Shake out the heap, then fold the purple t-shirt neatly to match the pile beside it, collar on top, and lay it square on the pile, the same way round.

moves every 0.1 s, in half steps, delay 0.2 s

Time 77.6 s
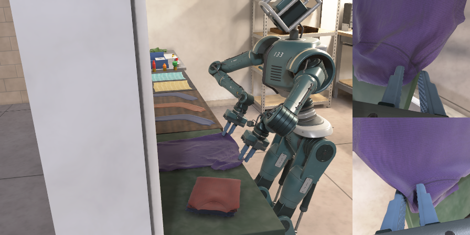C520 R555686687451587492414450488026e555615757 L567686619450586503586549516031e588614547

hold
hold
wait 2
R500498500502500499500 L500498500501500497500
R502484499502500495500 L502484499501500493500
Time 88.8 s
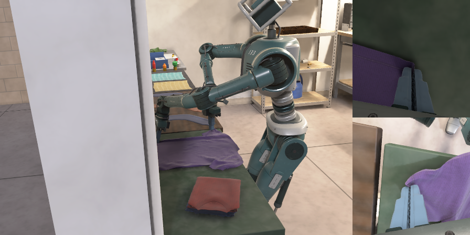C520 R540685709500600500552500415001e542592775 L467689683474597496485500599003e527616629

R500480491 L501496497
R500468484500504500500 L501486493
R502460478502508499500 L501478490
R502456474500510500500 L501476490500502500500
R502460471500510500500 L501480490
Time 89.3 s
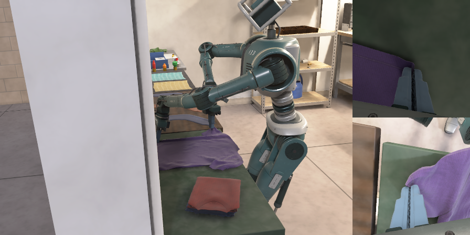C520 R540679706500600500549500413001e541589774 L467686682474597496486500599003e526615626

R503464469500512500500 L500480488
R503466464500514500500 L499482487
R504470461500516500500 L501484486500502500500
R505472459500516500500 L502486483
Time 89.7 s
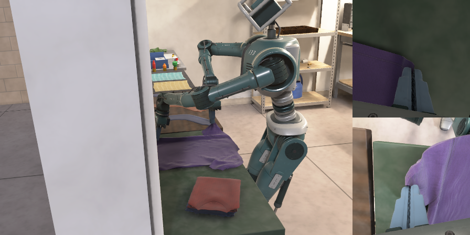C520 R541671699500600500541500409001e538586770 L468682679474597497486500599003e525613622

R505476456500516500500 L502488483
R503480455500516500500 L500490484497502499500
R504484454500516500500 L500492484
R504486454500518500500 L502492483
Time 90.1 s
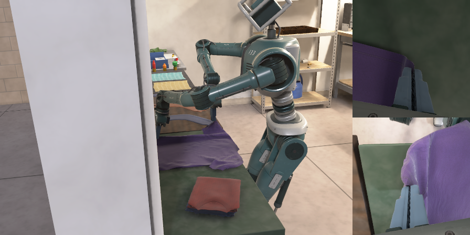C520 R542666691500600500531500405001e535585762 L468679676475597497487500599003e524612618

R505490451500518500500e485496451 L503492480500502500500
R504492450500518500500 L501494481
R504496450500518500500 L501496481500502500500
R505500451500518500500 L502498483
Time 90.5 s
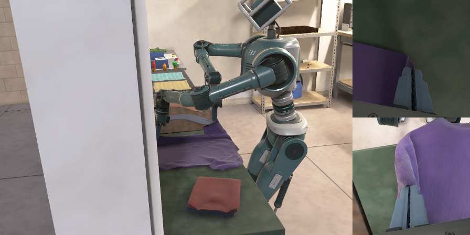C520 R543663680500600500517500401001e531584752 L468678672475597496489501599003e524611613

R505504451500520500500 L502500483498502501500e501490481
R504508450500520500500 L502502483
R504510450500518500500 L501502481500502500500
R505514451500518500500 L503506480
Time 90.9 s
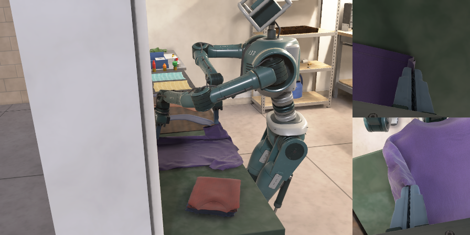C520 R544663669500600500503500400001e529586741 L469677668474596496490502600003e524610610

R504516454498518501500 L502506483500502500500
R505520456498516501500 L502508483
R504524457500516500500 L501508486497502499500
R504528457500516500500 L501510486
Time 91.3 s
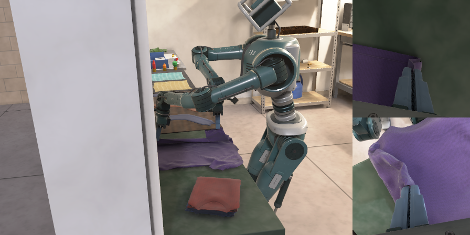C520 R545666661500600500492500400001e529590731 L469678665474597496491501600003e525611606

R503530460500514500500 L501512486500502500500
R503534464500514500500 L501514486
R504538466501514502500 L502514487500502500500
R503540469499512503500 L502516487
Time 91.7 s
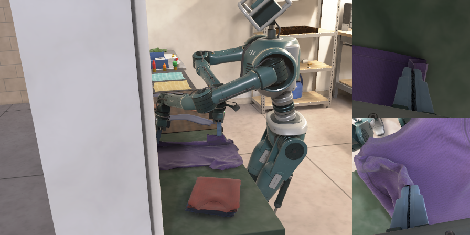C520 R546672652501600500481500402001e530596722 L469681662474597496493502600003e526612604

R502542474498510501500 L501518490
R502542478500508500500e510520472 L500518491
R502536483500506500500 L501516493
R502526487500504500500 L502510495
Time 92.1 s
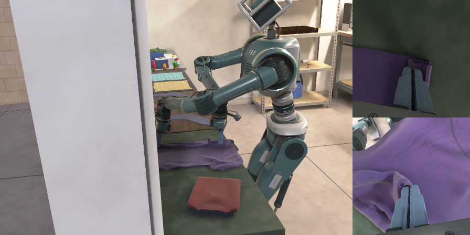C520 R546681646500600500472500404001e532601715 L470684660475597496493502600003e527613602

L501506497
L500502500500502500500
R500500500
hold
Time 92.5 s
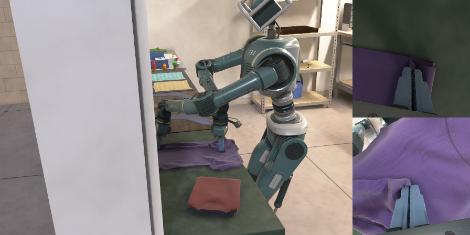C520 R547685643500600500470500405001e533603713 L470686658474597496493502600003e527614602

hold
R498500496500500500533 L501500497500500500525
R499500494 L502498492
R499498489 L502498487
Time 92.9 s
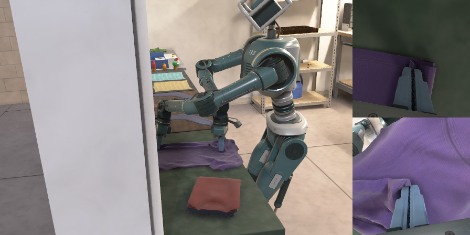C520 R546685643500600500470500405011e533603713 L470686658474597497494502600010e527614602

R497496486 L503498485
R498490485 L503494480
R498482485 L504490477
R496472489 L503482476498500501500
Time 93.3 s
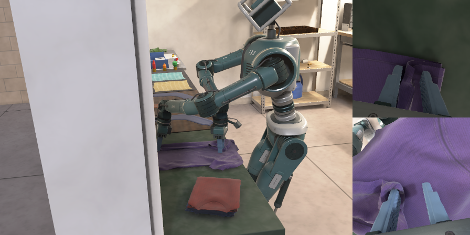C520 R546684640500600500470500405034e534603711 L471685655474597497494502600028e528614598

R497464495 L504474477
R497462506 L504466482
R492460518 L506460485
R486452533 L513448482e501468470
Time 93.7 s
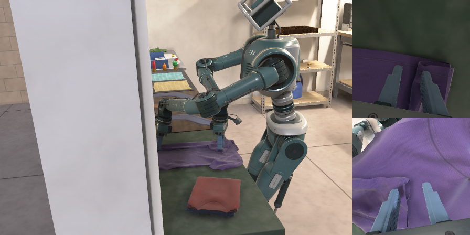C520 R546677639500600500470500405034e533600711 L471680651474596496494503600028e528611593

R479444546 L519440476
R471452559499500503500 L524448473498510496500
R462466567498500505500 L527462474496520493500
R455478571498500505500e492468573 L528476476495524491500
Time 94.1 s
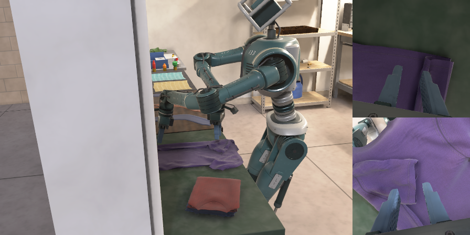C520 R540666651499600499470499405034e530593722 L476668645475597496499503600028e530605586

R453486572500500504500e497474573 L529480477495526491500
R455490571500500504500 L531484478495526491500
R455490571499500507500 L533486477496526493500
R450490571499500507500 L534488479496526493500
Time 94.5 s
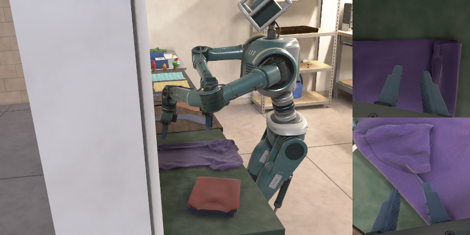C520 R532663664495600499470497405034e529588738 L481664641480598497515506599028e532602580

R446492568499500507500 L537488484497526490500
R437492560501500506500 L543490490497526490500
R430494550501500506500 L547492494497528490500
R422496536504502507500e505492518 L551494501498530492500
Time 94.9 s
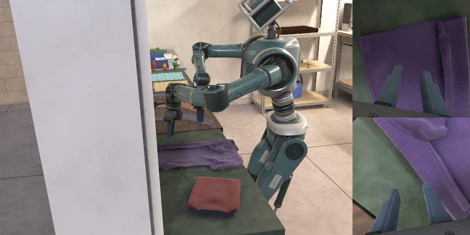C520 R520662678490599498470495405034e531586752 L489662638485599498534507594028e535600574

R418498525505502509500e500492500 L555496508498532492500
R413498516505502509500e497494486 L557498516498532492500
R411500513505500509500 L559498520498530492500e498492501
R410500511505500509500 L561500523498530492500e498494501
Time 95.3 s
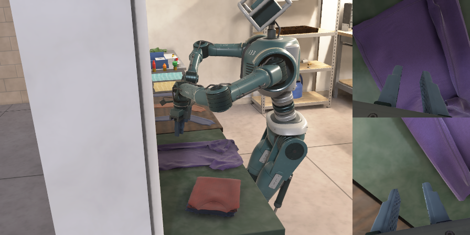C520 R503661684485599501469497405034e532584753 L501661639491600499555506583028e537599572

R412498510503500510500 L559498524501530493500
R413502512503502510500 L561504523500532491500
R414500511505502509500 L555500522498530492500
R430500509504500507500 L547500520499524494500
